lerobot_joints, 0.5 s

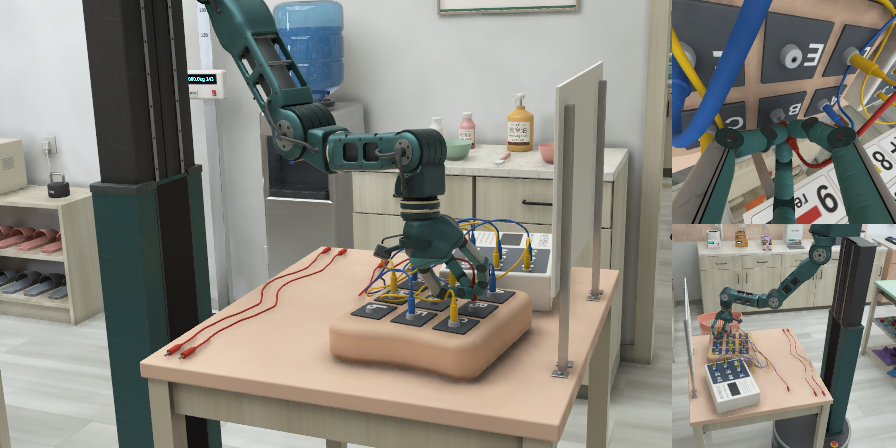R joints 25 32 64 -5 -91 -81, 573 -150 105, 40 43 -81, 41 71 58, 3, tips 0 -5 148, 11 6 151, -11 6 151. Torso joints 795. Base. Camera 912 -1449 552, -39 89 -24, 92 39 -4
{"j1.pos": 25.0, "j2.pos": 32.0, "j3.pos": 64.1, "j4.pos": -5.3, "j5.pos": -90.9, "j6.pos": -80.7, "grip.pos": 2, "thumb_x.pos": 0.0, "thumb_y.pos": -4.9, "thumb_z.pos": 148.4, "index_x.pos": 10.8, "index_y.pos": 6.2, "index_z.pos": 151.2, "middle_x.pos": -11.0, "middle_y.pos": 6.4, "middle_z.pos": 151.4, "t1.pos": 794.6, "forward.pos": 0.0, "left.pos": 0.0, "turn_left.pos": 0.0}

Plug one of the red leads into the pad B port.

{"j1.pos": 24.8, "j2.pos": 32.2, "j3.pos": 62.6, "j4.pos": -5.4, "j5.pos": -89.8, "j6.pos": -80.4, "grip.pos": 0, "thumb_x.pos": 0.0, "thumb_y.pos": 2.0, "thumb_z.pos": 144.7, "index_x.pos": -8.2, "index_y.pos": -4.8, "index_z.pos": 139.2, "middle_x.pos": 7.7, "middle_y.pos": -4.5, "middle_z.pos": 139.5, "t1.pos": 794.3, "forward.pos": 0.0, "left.pos": 0.0, "turn_left.pos": 0.0}
